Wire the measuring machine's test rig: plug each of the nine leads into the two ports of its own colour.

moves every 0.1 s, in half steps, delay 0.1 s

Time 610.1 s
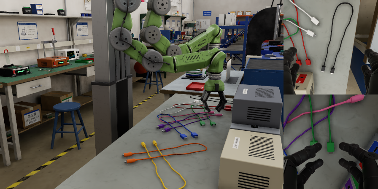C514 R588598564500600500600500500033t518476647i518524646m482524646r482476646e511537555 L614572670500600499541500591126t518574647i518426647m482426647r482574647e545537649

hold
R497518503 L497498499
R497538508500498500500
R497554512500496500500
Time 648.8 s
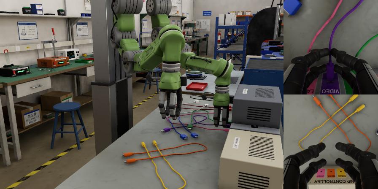C514 R525572468500600500540500591019t519483646i518517647m482517647r482483646e494535534 L590607534503600499543499590000t518506647i518491646m482487645r482512645e550532600

hold
hold
hold
hold
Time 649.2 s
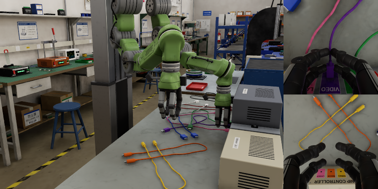C514 R525572468500600500540500591019t519483646i518517647m482517647r482483646e494535534 L592607533503600499543499590000t518506647i518491646m482487645r482512645e551532599

L505498498
L509498496
L516496493
L523496492
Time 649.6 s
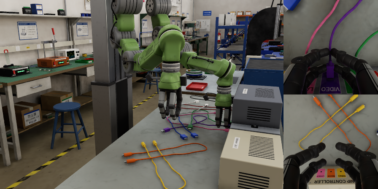C514 R525572468500600500540500591019t519483646i518517647m482517647r482483646e494535534 L592608533503600499543499590000t518506647i518491646m482487645r482512645e552531599

hold
L514498496
hold
L512496497
L504496500
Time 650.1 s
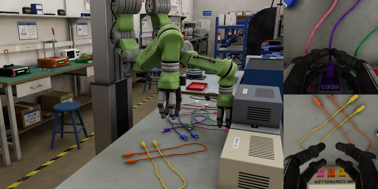C514 R524572469500600500540500591019t519483646i518517647m482517647r482483646e494535534 L593608532503600499543499590000t518506647i518491646m482487645r482512645e553530597

L497496503
L495496504
hold
hold
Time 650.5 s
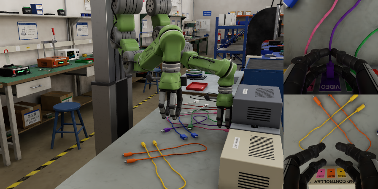C514 R525572468500600500540500591019t519483646i518517647m482517647r482483646e494535534 L593607532503600499543499590000t518506647i518491646m482487645r482512645e552531599

hold
L499498503t500471481i500539472m500537477r500463476
Lt500486491i500523487m500522489r500478489
Lt500505498i500500498m500503499r500499499
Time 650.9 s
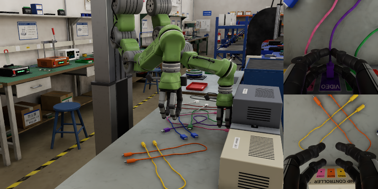C514 R525572468500600500540500591019t519483646i518517647m482517647r482483646e494535534 L593607532503600499543499590000t518506647i518491646m482487645r482512645e552531599

Lt500512499i500491500m500495501r500506501
Lt500512500i500489500m500495501r500507501
L499496503t500510501i500489501m500495501r500506501
L495476504t500503501i500496501m500497501r500503501
